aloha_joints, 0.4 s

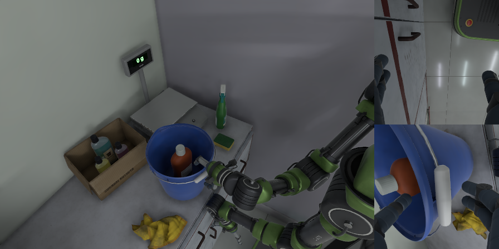R joints -65 31 90 -75 -85 -123, 498 229 1244, 63 -14 -77, -75 15 -64, 71, tips 0 -44 145, 12 43 147, -12 43 147. L joints 0 -1 75 0 -115 0, 364 222 804, 0 0 -100, -100 0 0, 126, tips 0 75 145, 12 -74 147, -12 -74 147. Torso joints 789. Camera 208 623 2064, 45 -50 -74, -79 -62 -5
[-0.001, -0.012, 1.312, 0.000, -1.999, 0.001, 1.00, 0.000, 0.075, 0.145, 0.012, -0.074, 0.147, -0.012, -0.074, 0.147, -1.143, 0.538, 1.571, -1.306, -1.476, -2.147, 0.56, 0.000, -0.044, 0.145, 0.012, 0.043, 0.147, -0.012, 0.043, 0.147, 0.789]

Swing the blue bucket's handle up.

[-0.001, -0.012, 1.313, 0.000, -1.999, 0.001, 1.00, 0.000, 0.075, 0.145, 0.012, -0.074, 0.147, -0.012, -0.074, 0.147, -1.121, 0.569, 1.588, -1.289, -1.471, -2.198, 0.56, 0.000, -0.045, 0.145, 0.012, 0.043, 0.147, -0.012, 0.044, 0.147, 0.789]
